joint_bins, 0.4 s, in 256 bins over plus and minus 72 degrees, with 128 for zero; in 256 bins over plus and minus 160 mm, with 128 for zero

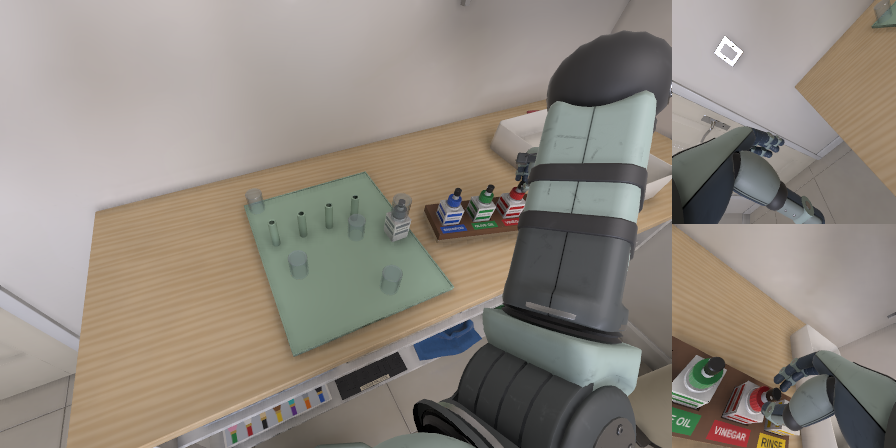R joints 140 36 -69 84 -36 -6 1, 343 -699 127, 0 0 -100, 70 -71 0, 24, tips 13 21 105, 20 58 106, 5 58 105, -9 33 56. L joints 158 -8 -42 124 -39 -5 -15, 457 325 204, 0 0 -100, -100 0 0, 81, tips 13 10 103, 18 -89 104, 3 -89 105, -11 -90 102. Torso joints 668. Base. Head -33 48. Camera 119 -44 599, 56 -36 -75, -54 -84 0

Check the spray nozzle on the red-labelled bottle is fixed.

128 128 128 128 128 128 128 29 128 133 128 128 122 128 128 121 128 128 128 128 128 128 128 128 128 128 128 255 128 128 128 128 128 128 128 128 128 128 128 128 128 128 128 128 128 128
